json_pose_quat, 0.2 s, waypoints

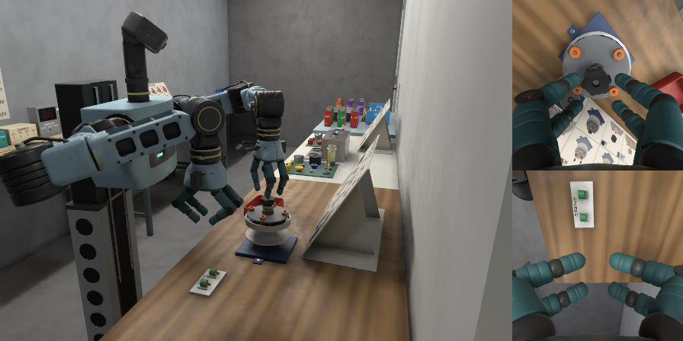R 360 -364 186, 0 0 -100, 99 -17 0, 21, tips 19 -19 109, 19 19 108, -19 19 108, -19 -18 108. L 450 -109 177, 0 0 -100, -61 79 0, 36, tips 19 26 131, 19 -26 131, -19 -26 131, -19 26 131. Base. Camera 570 -1043 517, -15 94 -30, 99 16 0
{"right": {"position": [0.360, -0.364, 0.186], "rotation": [0.001, 0.764, 0.645, 0.002], "gripper": 0.021, "thumb": [0.019, -0.019, 0.109], "index": [0.019, 0.019, 0.108], "middle": [-0.019, 0.019, 0.108], "ring": [-0.019, -0.018, 0.108]}, "left": {"position": [0.450, -0.109, 0.177], "rotation": [0.001, -0.321, 0.947, 0.000], "gripper": 0.036, "thumb": [0.019, 0.026, 0.131], "index": [0.019, -0.026, 0.131], "middle": [-0.019, -0.026, 0.131], "ring": [-0.019, 0.026, 0.131]}, "base": [0.000, 0.000, 0.000]}

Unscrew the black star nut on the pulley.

{"right": {"position": [0.360, -0.363, 0.186], "rotation": [-0.001, 0.763, 0.646, 0.004], "gripper": 0.022, "index": [0.019, 0.019, 0.109], "middle": [-0.019, 0.020, 0.109], "ring": [-0.019, -0.019, 0.109]}, "left": {"position": [0.450, -0.112, 0.159], "rotation": [0.001, -0.256, 0.967, 0.000]}}
